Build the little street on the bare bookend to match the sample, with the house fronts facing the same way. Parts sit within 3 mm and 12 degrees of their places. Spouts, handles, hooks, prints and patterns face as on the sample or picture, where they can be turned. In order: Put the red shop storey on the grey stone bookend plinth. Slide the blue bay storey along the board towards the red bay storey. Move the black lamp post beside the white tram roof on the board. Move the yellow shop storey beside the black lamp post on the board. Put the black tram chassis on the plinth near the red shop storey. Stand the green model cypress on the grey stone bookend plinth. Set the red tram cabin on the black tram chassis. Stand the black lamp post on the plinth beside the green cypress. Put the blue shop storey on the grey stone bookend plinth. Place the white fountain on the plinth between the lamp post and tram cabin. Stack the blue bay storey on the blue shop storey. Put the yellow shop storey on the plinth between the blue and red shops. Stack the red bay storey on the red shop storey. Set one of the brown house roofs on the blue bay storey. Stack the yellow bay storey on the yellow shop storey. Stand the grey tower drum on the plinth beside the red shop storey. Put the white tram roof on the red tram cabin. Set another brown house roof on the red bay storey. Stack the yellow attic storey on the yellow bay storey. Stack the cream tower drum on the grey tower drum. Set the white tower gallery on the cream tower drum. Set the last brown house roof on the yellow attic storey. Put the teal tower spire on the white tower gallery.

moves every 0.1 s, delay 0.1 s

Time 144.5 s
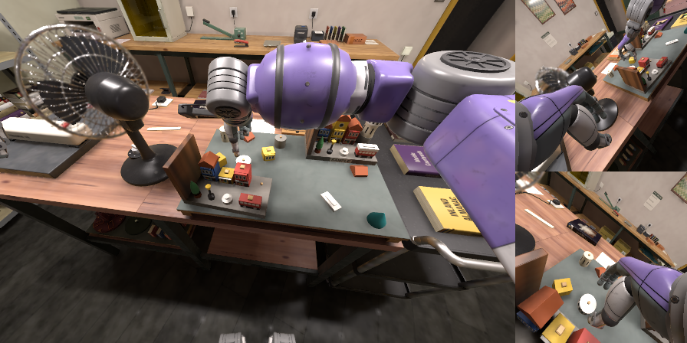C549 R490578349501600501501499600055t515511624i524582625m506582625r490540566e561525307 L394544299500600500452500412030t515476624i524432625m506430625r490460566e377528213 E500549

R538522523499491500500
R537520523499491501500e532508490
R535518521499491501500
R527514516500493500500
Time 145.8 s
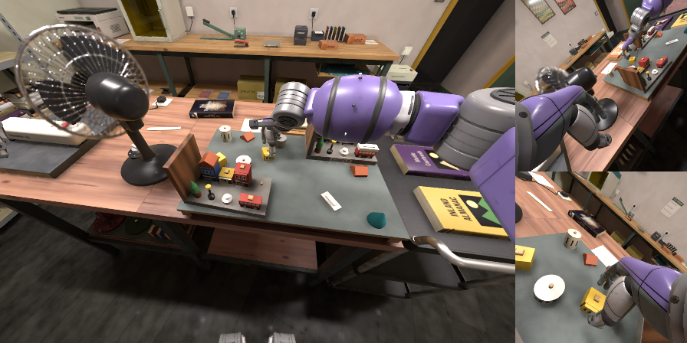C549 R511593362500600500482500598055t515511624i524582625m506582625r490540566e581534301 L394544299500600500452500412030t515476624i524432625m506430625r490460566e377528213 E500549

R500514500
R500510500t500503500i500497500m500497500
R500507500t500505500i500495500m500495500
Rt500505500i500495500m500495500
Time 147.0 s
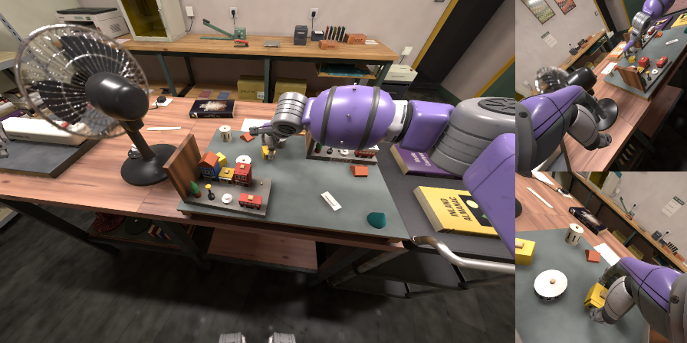C549 R511596362500600500482500598037t515520624i524572625m507572625r490540565e581536301 L394544299500600500452500412030t515476624i524432625m506430625r490460566e377528213 E500549

R480471483500506500500t503537487i498481495m499482493r500500497
R472468475500509500500r500500497
R468468470500511499500r500500497
R466470468500512499500r500500497
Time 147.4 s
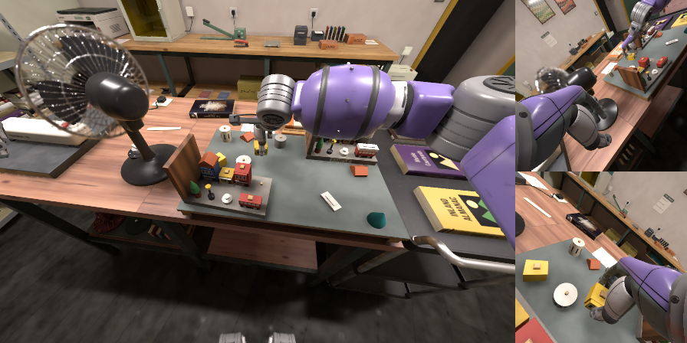C549 R500582352500600500495500600036t515521624i524572625m506572625r490540561e574529304 L394544299500600500452500412030t515476624i524432625m506430625r490460566e377528213 E500549

R466476469500512500500e465484509
R466481469500512500500i498481495r500501497
R467490470499511500500
R469498472499510500500
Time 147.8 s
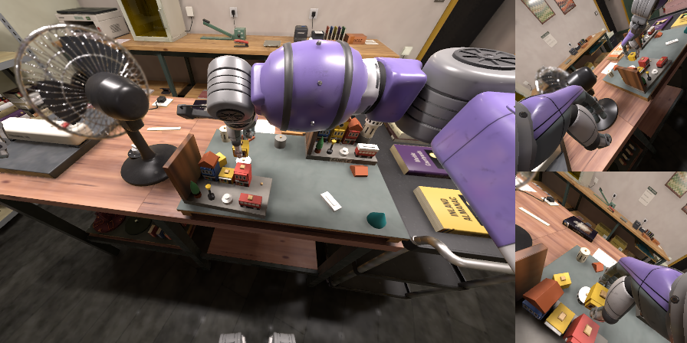C549 R487574339500600500512500599036t515521624i524572625m506572625r490541557e560524307 L394544299500600500452500412030t515476624i524432625m506430625r490460566e377528213 E500549

R476506478500508500500r500501499
R484512486500506500500
R493516494
R498517498r500501499
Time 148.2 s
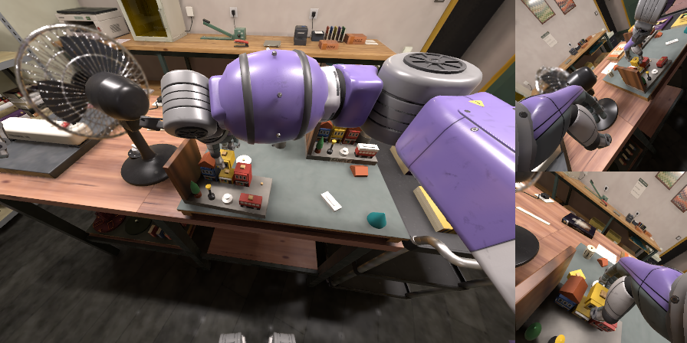C549 R480578333500600500520500598036t515521624i524572625m506572625r490542556e551526308 L394544299500600500452500412030t515476624i524432625m506430625r490460566e377528213 E500549

R500515500
R500511500e500502500
R500506500
hold
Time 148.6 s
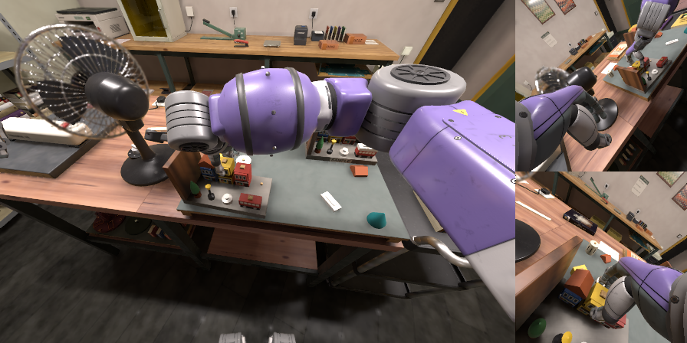C549 R480583333500600500520500598036t515521624i524572625m506572625r490543555e550529308 L394544299500600500452500412030t515476624i524432625m506430625r490460566e377528213 E500549

hold
R501501500
R501502500501500501500
R501503500
R500504500
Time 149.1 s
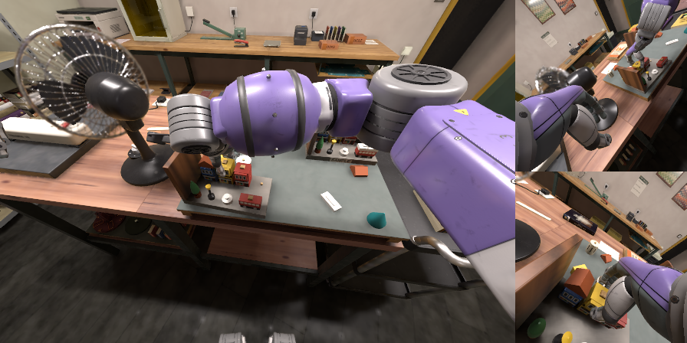C549 R480584333499600501520499598036t515521624i524572625m506572625r490543555e551529308 L394544299500600500452500412030t515476624i524432625m506430625r490460566e377528213 E500549

R500505500
R500506500
R500509500
R500513500
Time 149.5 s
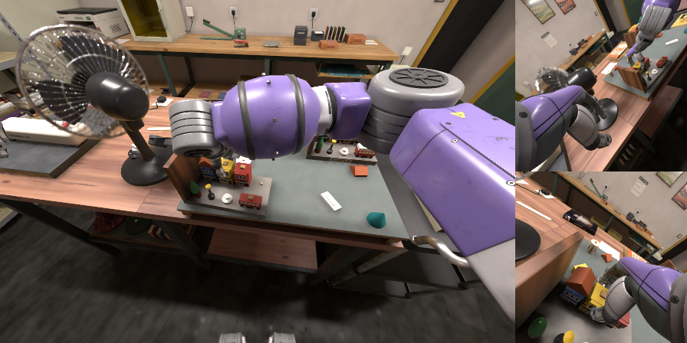C549 R480585333499600501520499598035t515521624i524571625m506571625r490543555e551530308 L394544299500600500452500412030t515476624i524432625m506430625r490460566e377528213 E500549

R501512500
hold
hold
R501505500t503528492i498486497m500486496
R501501500t501510498i499495499m500495499
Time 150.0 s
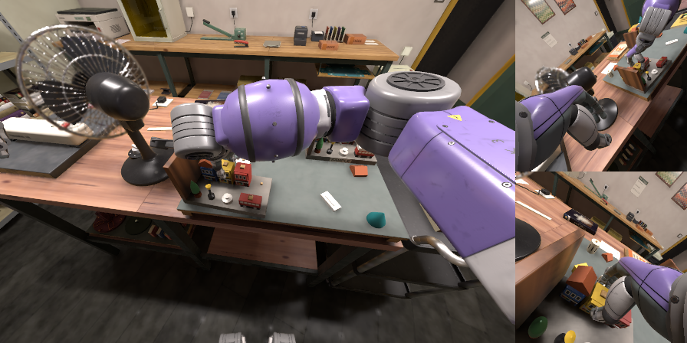C549 R480586333499600501520499598035t514521624i524571625m506571625r490543555e551531308 L394544299500600500452500412030t515476624i524432625m506430625r490460566e377528214 E500549

R501501500t500499500i500501500m499500500
R500501500t500499500m500501500
R500500500t500499500i500502500m500502500
Rt500499500i500502500m500502500
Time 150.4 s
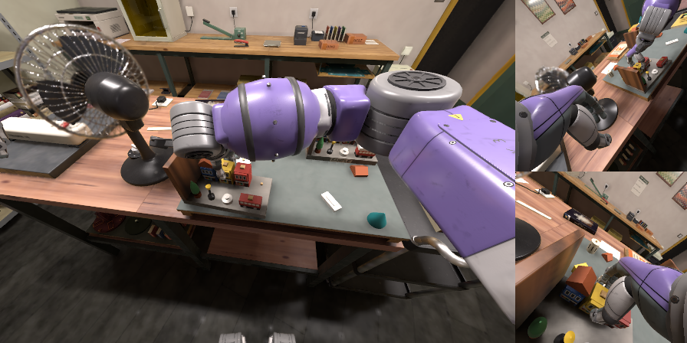C549 R480586333499600501520499598040t514518624i524573625m506573625r490543555e551531308 L394544299500600500452500412030t515476624i524432625m506430625r490460566e377528213 E500549

R501499500t500494500i500506500m500505500r500499502
R500498500t500493500i500506500m500507500r500499505
R500495500t501496500m500505500r500498507
R500492500r500498506
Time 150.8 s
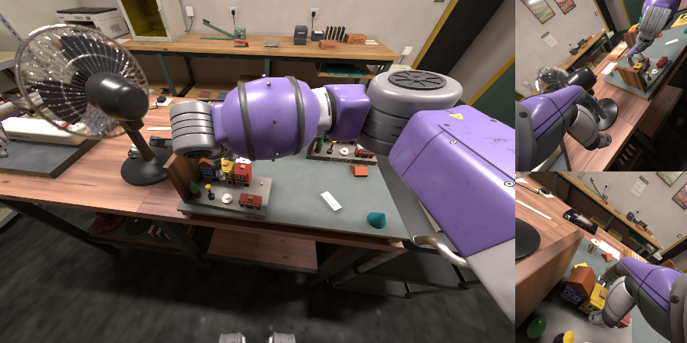C549 R480585333499600501520499598052t514512624i524579625m506580625r490542559e551531308 L394544299500600500452500412030t515476624i524432625m506430625r490460566e377528213 E500549

R500488500t500499500i500502500m500502500r500499505
R500485501
R504484504r500500502
R509485509
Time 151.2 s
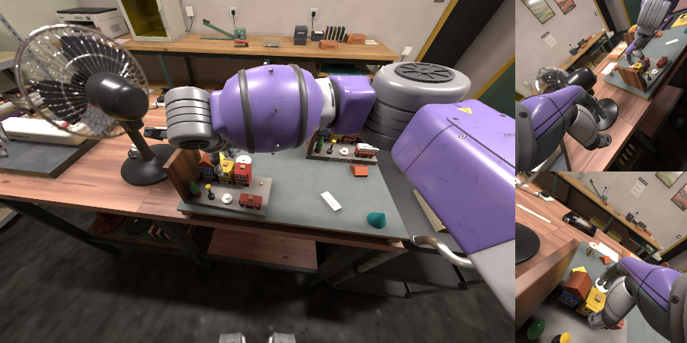C549 R480580333499600501520499598055t515511624i524581625m506582625r490540565e551529308 L394544299500600500452500412030t515476624i524432625m506430625r490460566e377528213 E500549

R517489518500501500500r500500501e516491499
R524495526e521493498
R531500532500502500500
R533504534500502500500
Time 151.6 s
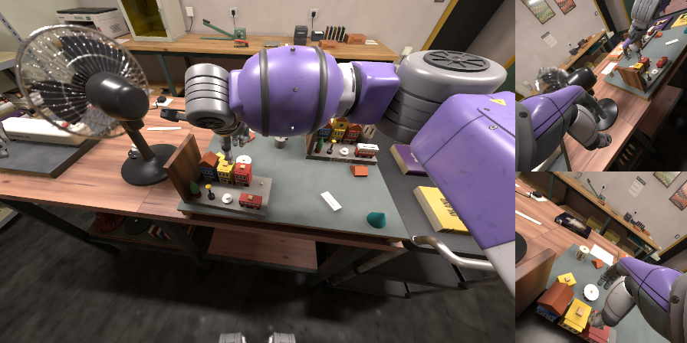C549 R489577343499600501522499598055t515511624i524581625m506582625r490540566e559525307 L394544299500600500452500412030t515476624i524432625m506430625r490460566e377528213 E500549

R533508534500502500500
R533510535500502500500
R533511534500502500500
R534512536500502499500e515504496
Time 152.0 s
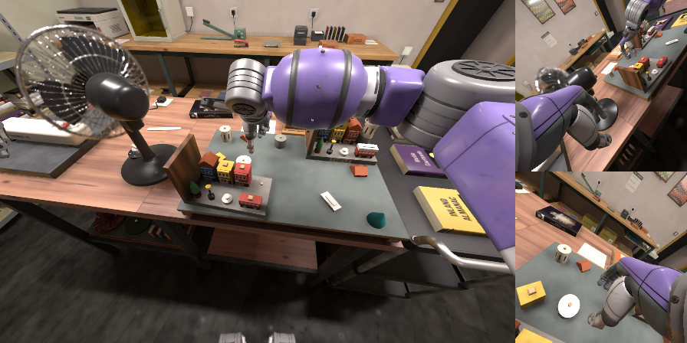C549 R501580356499600500524500597055t515511624i524581625m506582625r490540566e566527306 L394544299500600500452500412030t515476624i524432625m506430625r490460566e377528213 E500549

R532513534500502499500e511503497
R531513534500502500500e509505498
R532514533500502500500e508508498
R529511530501502500500e505506498
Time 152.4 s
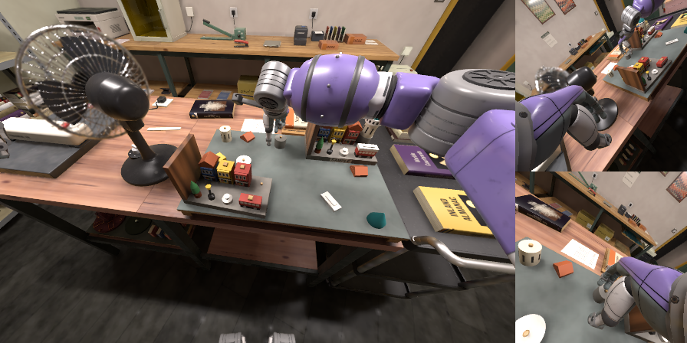C549 R515585370500600499527501596055t515511624i524581625m506582625r490540566e571529305 L394544299500600500452500412030t515476624i524432625m506430625r490460566e377528213 E500549

R521509522
R513508514
R505505506
Rt500501500
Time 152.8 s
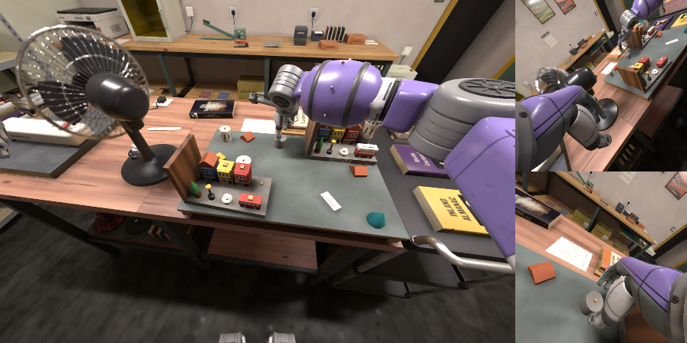C549 R522589378500600500528500596055t515511624i524581625m506582625r490540566e572532305 L394545299500600500452500412030t515476624i524432625m506430625r490460566e377528213 E500549

hold
hold
R500504500
R500510500
R500516499
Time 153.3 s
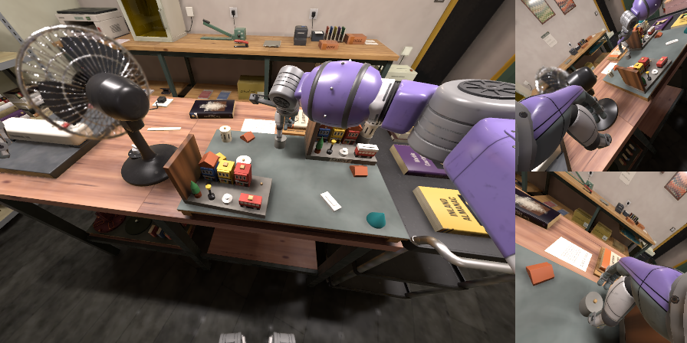C549 R522590378500600500528500596055t515512624i524581625m506582625r490540566e572533305 L394545299500600500452500412030t515476624i524432625m506430625r490460566e377528213 E500549

R500519499
R500517500
R500512500500501500500t500503500i500497500m500497500
R500508500t500505500i500495500m500495500
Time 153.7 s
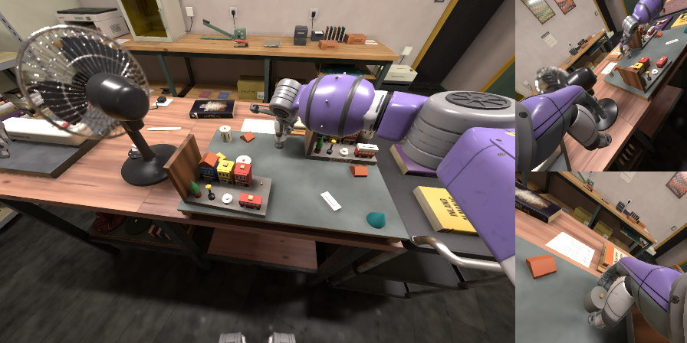C549 R522597378500600500528500596054t515512624i524581625m506582625r490540566e572537304 L394545299500600500452500412030t515476624i524432625m506430625r490460566e377528213 E500549

Rt500505500i500495500m500495500
R500501500t500504500i500495500m500495500
Rt500504500i500495500m500495500
Rt500504500i500495500m500495500
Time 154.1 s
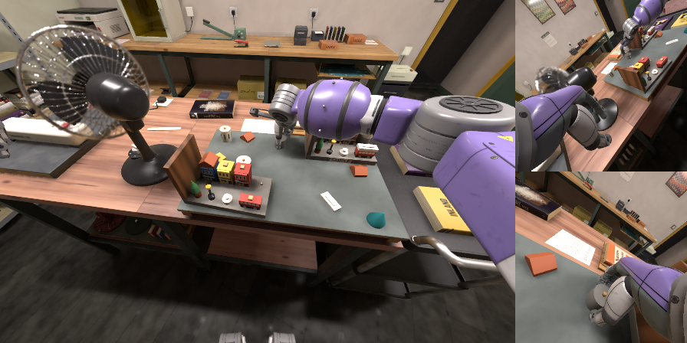C549 R522598378500600500529500596042t515517624i524575625m506575625r490540566e572537304 L394545299500600500452500412030t515476624i524432625m506430625r490460566e377528213 E500549

Rt500504500i500495500m500495500
Rt500499500i500501500m500495500
Rt501507499i500497499m500497499
R500498500t502523495i499490498m500491497r500500498
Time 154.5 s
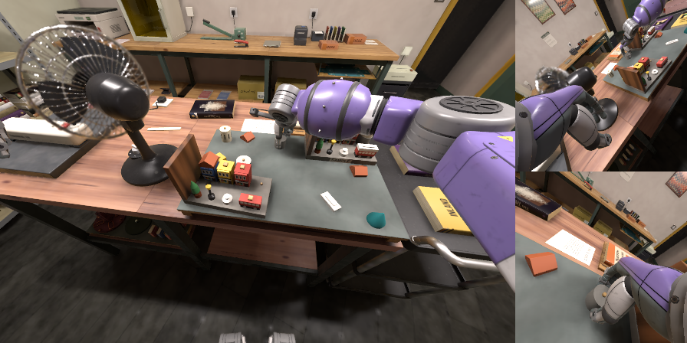C549 R522598378500600500529500596038t515519625i524572625m506571626r490540566e572537304 L394545299500600500452500412030t515476624i524432625m506430625r490460566e377528213 E500549

R499496499t503536488i498483496m500486494r500500497
R498494495m500485494r500500497
R496493488500501500500t503535487i498481494m499482493r500500497
R492492477500502500500i498480494r500500497e506493499
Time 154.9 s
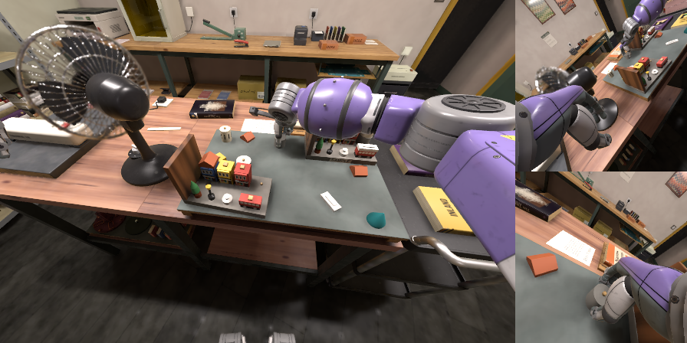C549 R522597377500600500529500596034t515522624i524571625m506571625r490540563e572537304 L394545299500600500452500412030t515476624i524432625m506430625r490460566e377528213 E500549

R487491466500503500500t503535487m499481493r500500497e507492499
R485491459499504500500t504538485i497479494m500480492r500500497e506494499
R484491456499505500500r500501497e503496500
R484491456499505500500e500496500
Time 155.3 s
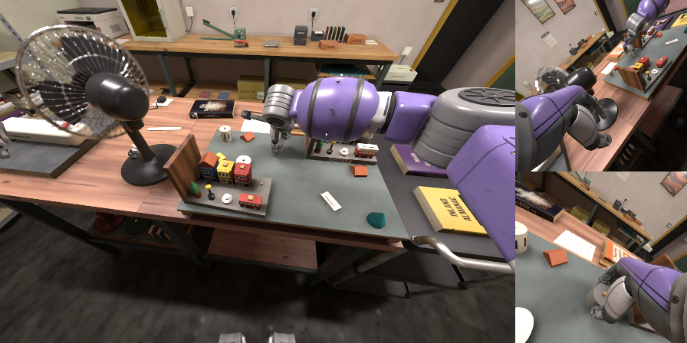C549 R517593363500600501534500594033t515522624i525571625m506571625r490540559e575534304 L394544299500600500452500412030t515476624i524432625m506430625r490460566e377528213 E500549

R483492454499505500500r500501498e496497501
R483493455499505500500e493498502
R484495456499504500500
R484497457499504500500r500501499
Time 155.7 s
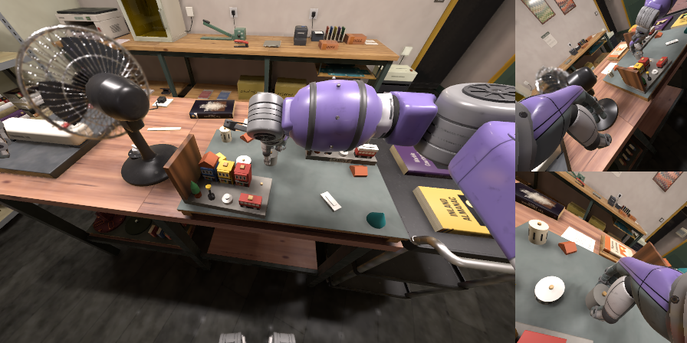C549 R511590347500600500539500592033t515522624i525571625m507571625r490541557e574533304 L394545299500600500452500412030t515476624i524432625m506430625r490460566e377528213 E500549

R485499460499504500500e485497505
R488503470499503499500e485491505
R492504481500502499500e489493503
R496503491
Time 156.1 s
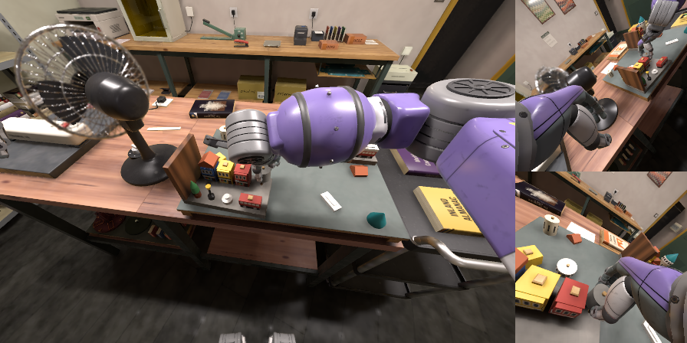C549 R505590331500600500544500590033t515522624i525571625m507571625r490542556e569532305 L394544299500600500452500412030t515476624i524432625m506430625r490460566e377528213 E500549

hold
R500501500499500500500
hold
R500500500
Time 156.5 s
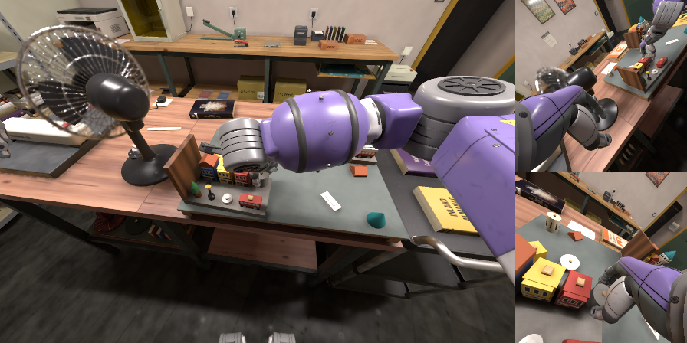C549 R504591329500600500545500589033t515522624i525571625m507571625r490542556e568532306 L394545299500600500452500412030t515476624i524432625m506430625r490460566e377528213 E500549

R501501499501500501500
R501503498501500502500
R500504498501500502500
R500503500
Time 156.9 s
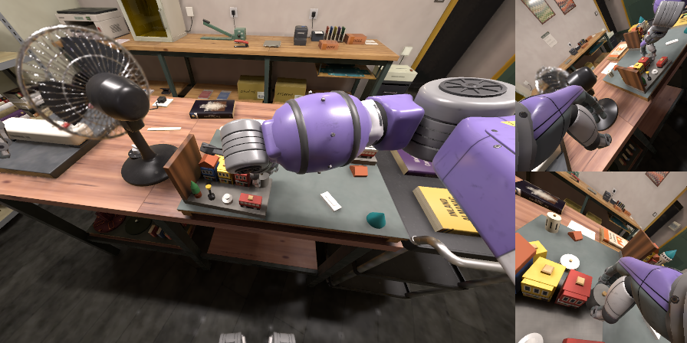C549 R505592328499600501545500589033t515522624i525571625m507571625r490542556e569533306 L394545299500600500452500412030t515476624i524432625m506430625r490460566e377528213 E500549

R500504501
R500506500
R500508500
R500509500
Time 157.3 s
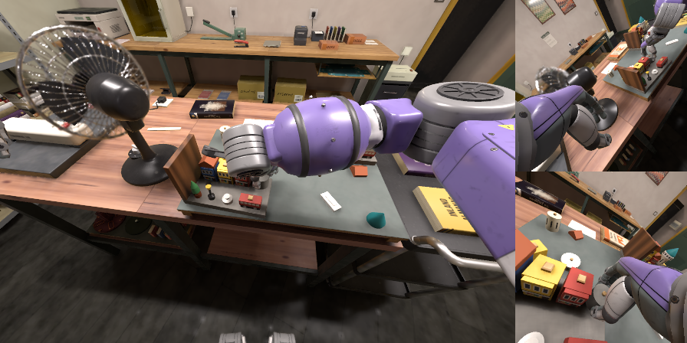C549 R505593328498600501545500589033t515522624i525571625m507571625r490542556e569534306 L394545299500600500452500412030t515476624i524432625m506430625r490460566e377528213 E500549

R500510500
R500513500
hold
hold
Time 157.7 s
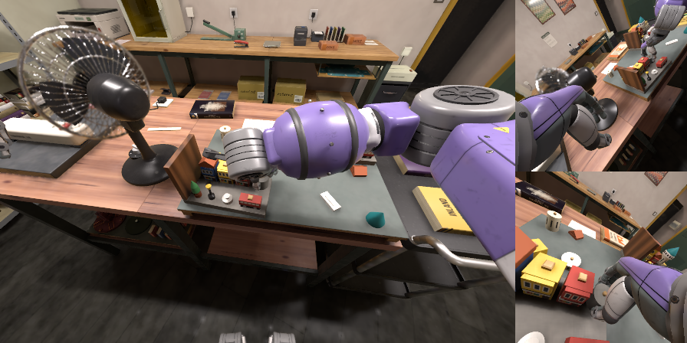C549 R504594329498600502545499589033t514522624i524570625m507570625r490542556e569535306 L394545300500600500452500412030t515476624i524432625m506430625r490460566e377528214 E500549

R500507500t503531490i498485496m499485495r500501500
R500502500t501511498i499495499m500495499r500501500
R500501500t500499500i500501500m501500500r500499500
Rt500499500i500501500m500501500r500499500
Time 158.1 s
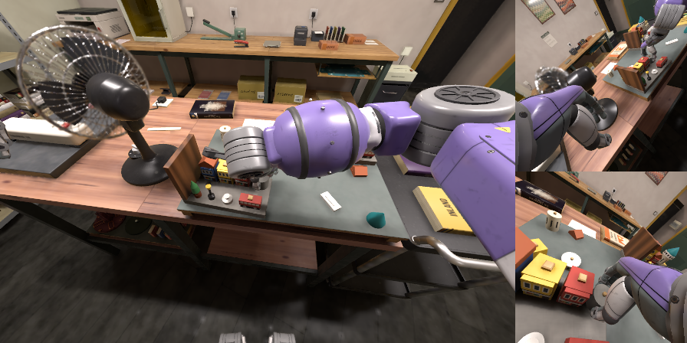C549 R505594329498600501545500589035t514521624i524571625m506571625r490543556e569534305 L394545299500600500452500412030t515476624i524432625m506430625r490460566e377528213 E500549

R500501499t500499500i500502500m500502500
R500500499t500499500i500502500m500502500
Rt500495500i500505500m500505500r500500502
R500498500t501493500i500509500m500509500r500499505
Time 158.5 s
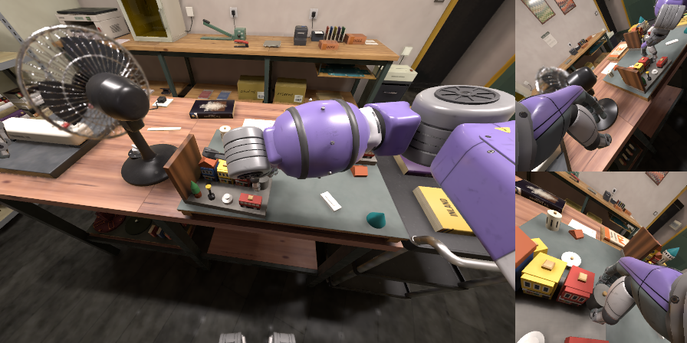C549 R505594328498600501545500589040t514519624i525574625m507574625r490542556e569534305 L394545299500600500452500412030t515476624i524432625m506430625r490460566e377528213 E500549

R500495500t501495500i499506500m500507500r500498506
R500492500m500503500r500498506
R500489500r500499505e499489501
R500486500e499482501
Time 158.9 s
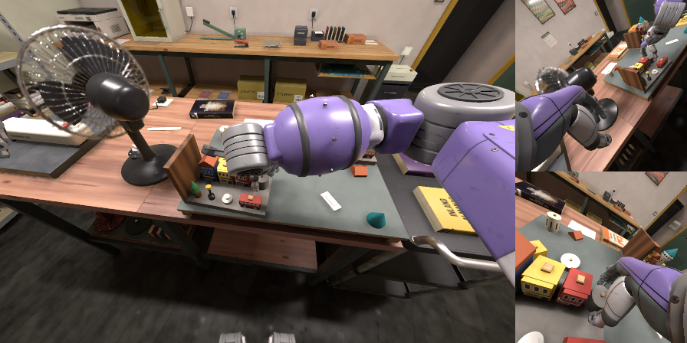C549 R505592328498600501545500589053t515513624i524580625m507581625r490540563e569534305 L394545299500600500452500412030t515476624i524432625m506430625r490460566e377528213 E500549

R505486499500502500500e501477500
R512488497500505500500t500503500i500497500m500498500r500500501e505476498
R524493494500510499500t500506500i500495500m500495500e511476496
R534497491500514499500i500495500e516480494
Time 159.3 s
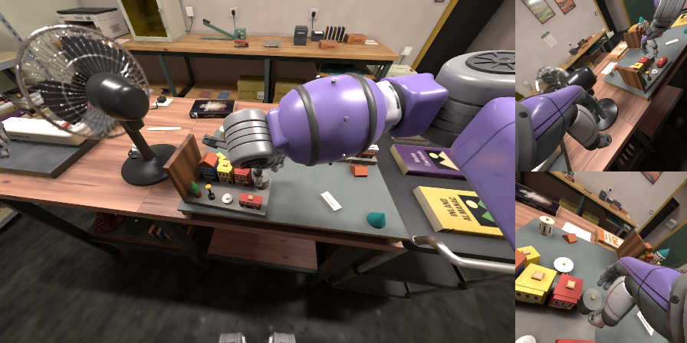C549 R510586327498600502551499586048t515515624i524578625m506579625r490540566e571522305 L394544299500600500452500412030t515476624i524432625m506430625r490460566e377528213 E500549

R540502490500516499500t500504500i500496500m500496500e520483492
R541505489500516499500t500503500i500498500m500499500e521489491
R542507489500517499500t501515498i499493499m500493499r500501498e524496490
R541510489499517499500t500501500i500499500m500499500r500501500e525504490
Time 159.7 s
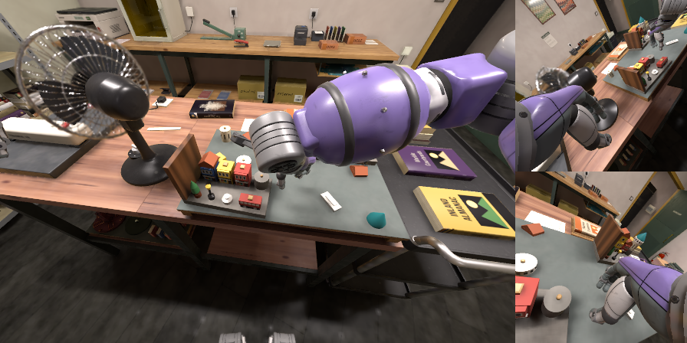C549 R524587323500600503567498574039t515520624i524574625m506575625r490540566e578518302 L394544299500600500452500412030t515476624i524432625m506430625r490460566e377528213 E500549

R541511490499516499500t500511498i500494499m500494499r500500499
R541511490499516499500t499494501i501503501m500502501r500500501
R540510490500516498500
R539510490500516498500r500500501
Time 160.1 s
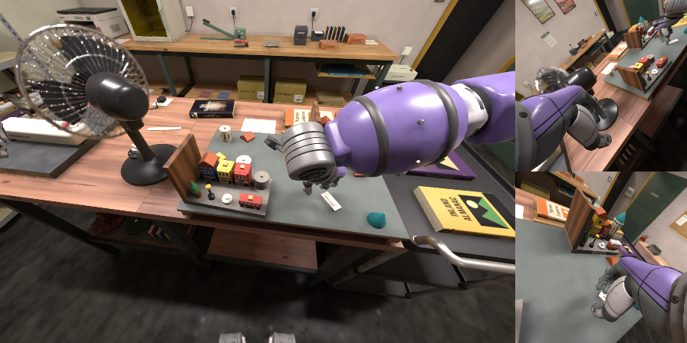C549 R541591319501600502583498556031t515525624i524571625m506572625r490540565e589520297 L394544299500600500452500412030t515476624i524432625m506430625r490460566e377528213 E500549

R529509492499512499500i500501500e518504488
R518506495499507500500e511501492
R508503498
R502502499500501499500
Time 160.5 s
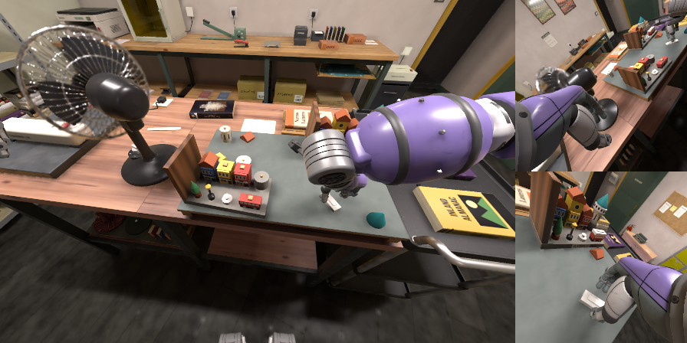C549 R552594316502600501590498543038t515521624i524573626m506574625r490540566e597522292 L394544299500600500452500412030t515476624i524432625m506430625r490460566e377528213 E500549

hold
hold
R500503500
R501506500
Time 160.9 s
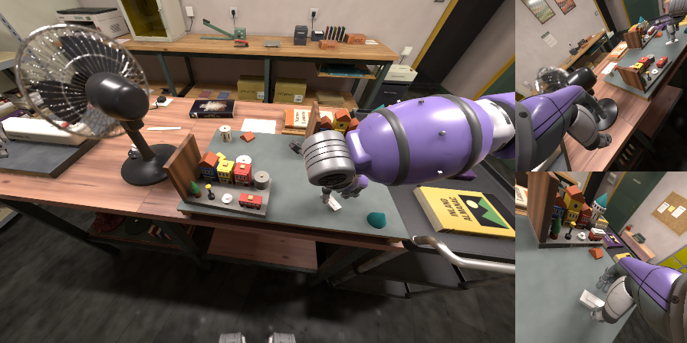C549 R552594316503600501590497543038t515521624i524573626m506574625r490540566e597523292 L394544299500600500452500412030t515476624i524432625m506430625r490460566e377528213 E500549

R501510500
R501512500500501500500
R500512500
R500509500t500503500i500497500m500497500
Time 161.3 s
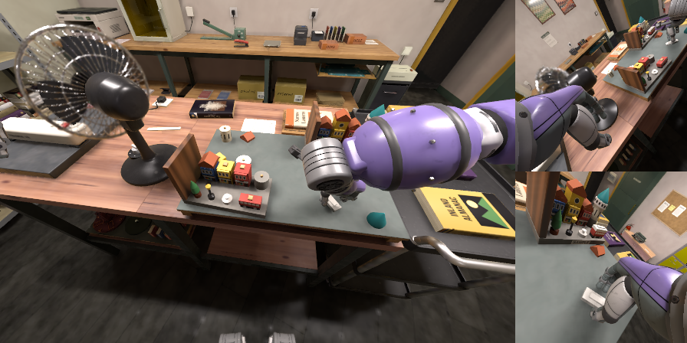C549 R553599316503600501591497542038t515521624i524573626m506574625r490540566e596525293 L394544299500600500452500412030t515476624i524432625m506430625r490460566e377528213 E500549

R500505500t500506500i500494500m500495500
Rm500495500
Rt500505500i500494500m500495500
Rt500505500i500494500m500495500
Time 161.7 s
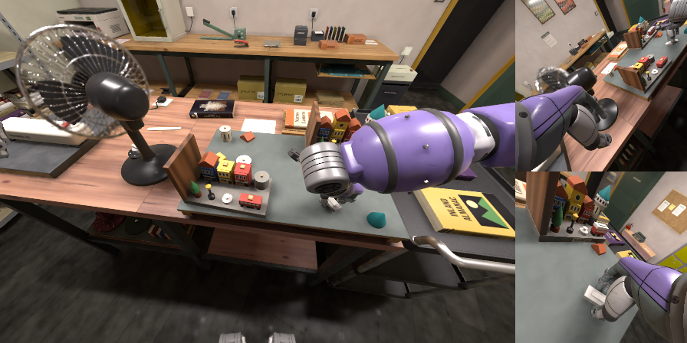C549 R552600316503600501591497542029t515524625i524568626m506569625r490540566e596526293 L394544299500600500452500412030t515476624i524432625m506430625r490460566e377528213 E500549

Rt500505500i500494500m500495500
Rt500506500i500494500m500495500
R501499500t500502500i500499500m500497500
R500497500500499500500t501509498i499496499m500497499
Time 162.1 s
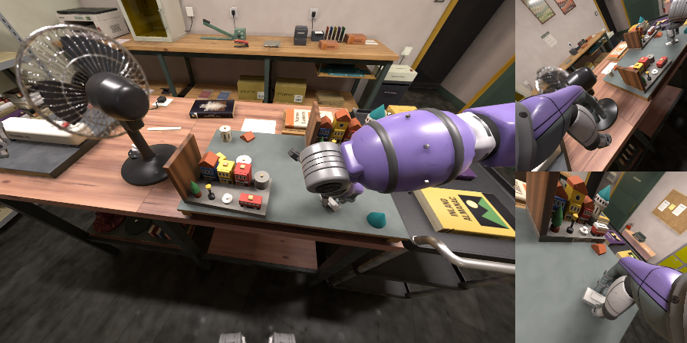C549 R553600316503600501591497542022t514526625i524562626m507564626r490540566e596526293 L394544299500600500452500412030t515476624i524432625m506430625r490460566e377528213 E500549

R495493500500497500500t502515495i498494497m499495497r500500497
R488490499500494500500t502520494i498491497m499492496
R476488498500489500500r500500497e486491509
R466486497500484500500i499489497r500500497e478489513
